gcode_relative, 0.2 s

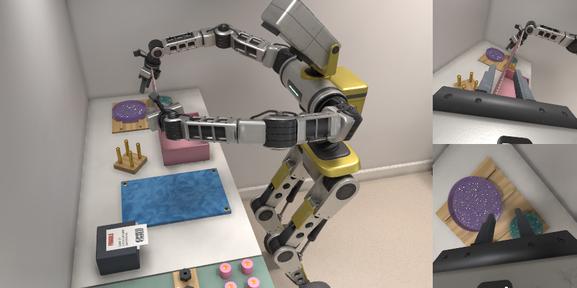R 596 -505 106, 32 -20 -93, -52 -85 1, 40. L 582 -12 282, 14 -96 -25, -97 -18 14, 36. Base. Camera 656 1085 934, -19 -78 -59, -97 24 0

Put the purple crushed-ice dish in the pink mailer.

T1 G91 G1 X6.3 Y-0.8 Z-4.5 A-0.1 B-0.1 C-0.3 S40.2
T2 G91 G1 X-0.3 Y24.0 Z-31.5 A8.5 B-3.4 C-6.5 S36.1
